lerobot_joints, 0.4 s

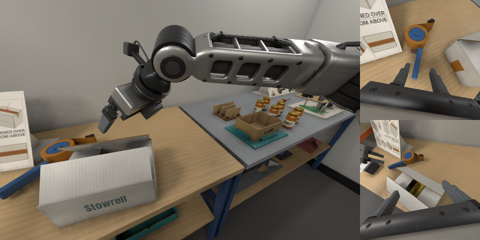R joints 110 15 -86 103 86 -55 37, 422 136 264, 36 62 -69, 86 -50 0, 110. L joints 90 110 -88 101 112 -59 -35, 370 530 131, 60 -22 -77, -34 -94 0, 50. Torso joints 344. Base. Camera 130 0 422, 86 -1 -50, -1 -100 0
{"right_j1.pos": 110.2, "right_j2.pos": 15.0, "right_j3.pos": -86.2, "right_j4.pos": 102.7, "right_j5.pos": 85.7, "right_j6.pos": -54.8, "right_j7.pos": 36.6, "right_grip.pos": 100, "left_j1.pos": 90.3, "left_j2.pos": 110.5, "left_j3.pos": -87.6, "left_j4.pos": 100.9, "left_j5.pos": 112.2, "left_j6.pos": -58.8, "left_j7.pos": -35.3, "left_grip.pos": 45, "t1.pos": 344.2, "forward.pos": 0.0, "left.pos": 0.0, "turn_left.pos": 0.0}

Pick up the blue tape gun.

{"right_j1.pos": 110.2, "right_j2.pos": 14.9, "right_j3.pos": -86.3, "right_j4.pos": 102.4, "right_j5.pos": 85.7, "right_j6.pos": -54.8, "right_j7.pos": 36.5, "right_grip.pos": 100, "left_j1.pos": 89.5, "left_j2.pos": 109.0, "left_j3.pos": -90.1, "left_j4.pos": 100.4, "left_j5.pos": 112.1, "left_j6.pos": -55.4, "left_j7.pos": -35.8, "left_grip.pos": 45, "t1.pos": 344.1, "forward.pos": 0.3, "left.pos": 0.0, "turn_left.pos": 0.0}
